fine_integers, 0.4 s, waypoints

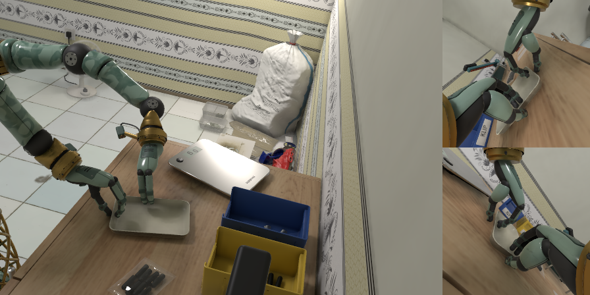R 502 -58 19, 42 -7 -90, 91 -1 42, 13, tips 13 27 105, 18 53 105, 4 52 105. L 551 11 19, 21 -22 -95, -25 93 -27, 12, tips 13 -27 105, 18 -53 105, 4 -52 106. Camera 793 -697 621, -12 85 -52, 96 23 15
50196,-5815,1916,19775,19283,3627,1253,1281,2724,10464,1770,5266,10513,352,5208,10533,55051,1142,1939,-4183,29048,-3665,1244,1289,-2727,10465,1769,-5268,10512,362,-5192,10550

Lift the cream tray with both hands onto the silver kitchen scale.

50189,-5833,1886,19918,19238,3577,0,1287,3475,10470,1769,4602,10518,352,4393,10544,54962,1089,1774,-4208,29059,-3774,0,1295,-3480,10471,1768,-4604,10518,361,-4252,10567
